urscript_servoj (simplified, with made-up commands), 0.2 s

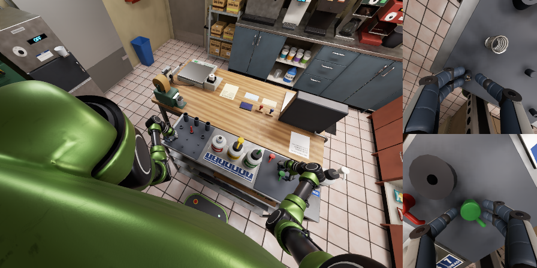R joints 20 13 72 37 -76 100, 549 -330 32, -3 -4 -100, -59 -81 5, 44, tips 0 -31 145, 12 30 147, -12 30 147. L joints 46 7 78 37 -97 73, 405 465 26, -1 2 -100, 49 -87 -2, 19, tips 0 18 145, 12 -18 147, -12 -18 147. Torso joints 832. Base. Camera 93 33 933, 44 24 -86, 48 -88 0
right: servoj([0.3496, 0.2281, 1.2482, 0.6429, -1.3214, 1.7382])
right: rq_move(167)
right: set_thumb([0.000, -0.031, 0.145])
right: set_index([0.012, 0.030, 0.147])
right: set_middle([-0.012, 0.030, 0.147])
left: servoj([0.8067, 0.1173, 1.3679, 0.6520, -1.6869, 1.2820])
left: rq_move(217)
left: set_thumb([0.000, 0.018, 0.145])
left: set_index([0.012, -0.018, 0.147])
left: set_middle([-0.012, -0.018, 0.147])
set_torso([0.832])
set_base([0.000, 0.000, 0.0000])

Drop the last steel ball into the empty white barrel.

right: rq_move(164)
right: set_index([0.012, 0.031, 0.147])
left: servoj([0.8087, 0.1181, 1.3649, 0.6515, -1.6865, 1.2792])
left: rq_move(236)
left: set_thumb([0.000, 0.013, 0.146])
left: set_index([0.012, -0.013, 0.147])
left: set_middle([-0.012, -0.014, 0.147])
set_base([0.000, 0.000, -0.0002])
